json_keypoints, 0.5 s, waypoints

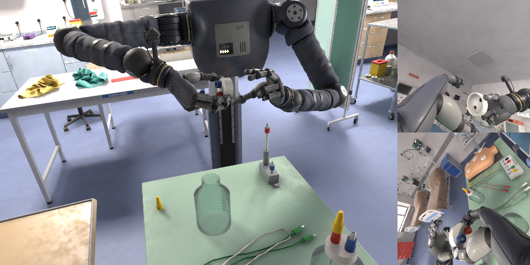R 497 -113 389, -16 97 -18, 88 5 -47, 51, tips 16 13 124, 24 79 125, 7 80 125, -10 42 56, -22 42 51. L 488 -58 379, 30 -95 1, -56 -19 -81, 96, tips 15 12 123, 24 -106 124, 6 -106 125, -10 -40 66, -21 -40 59. Base. Camera 1173 -233 652, -87 7 -48, 12 99 -8
{"right": {"points": [515.4, -229.4, 410.1, 465.5, -114.7, 405.6, 528.0, -110.9, 372.0], "thumb": [16.2, 13.3, 124.3], "index": [24.0, 79.0, 125.3], "middle": [6.7, 79.6, 125.3], "ring": [-10.0, 42.5, 56.0], "little": [-21.8, 41.6, 51.2]}, "left": {"points": [452.0, 56.2, 377.9, 455.8, -69.1, 332.6, 520.5, -47.3, 426.4], "thumb": [15.0, 12.0, 122.7], "index": [24.1, -105.6, 124.1], "middle": [5.9, -105.8, 124.9], "ring": [-10.3, -40.3, 65.6], "little": [-21.3, -39.6, 59.0]}, "base": [0.0, 0.0, 0.000]}

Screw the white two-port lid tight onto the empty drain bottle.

{"right": {"points": [572.9, -231.7, 405.7, 501.0, -147.2, 352.0, 551.8, -137.4, 329.2], "thumb": [17.9, 35.5, 120.3], "index": [22.8, 67.3, 123.3], "middle": [6.6, 68.7, 123.0], "ring": [-10.4, 42.0, 56.4], "little": [-21.1, 40.7, 52.0]}, "left": {"points": [502.3, 60.5, 303.0, 483.5, -63.4, 257.7, 574.3, -48.7, 328.4], "thumb": [15.0, 12.1, 122.7], "index": [23.9, -106.2, 123.7], "middle": [5.9, -106.2, 124.7], "ring": [-10.3, -40.2, 65.6], "little": [-21.0, -39.6, 59.0]}, "base": [-0.1, 0.0, 0.000]}
